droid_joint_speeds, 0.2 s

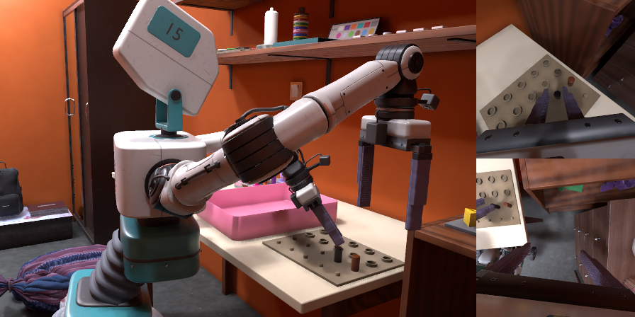R joints 155 64 -129 82 -68 115 -167, 389 -470 246, 0 0 -100, 0 -100 0, 128. L joints 101 -4 -92 91 67 -76 75, 485 -162 74, 52 -24 -82, -42 -91 0, 35. Torso joints 218. Base. Camera -87 -1075 463, 30 94 -17, 95 -30 2

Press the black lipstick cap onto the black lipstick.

[0.00, 0.00, 0.00, 0.00, 0.00, 0.00, 0.00, 0.00, -0.01, -0.04, 0.00, -0.07, 0.02, 0.00, -0.06, 0.73, 0.000, 0.000, 0.000, 0.00]
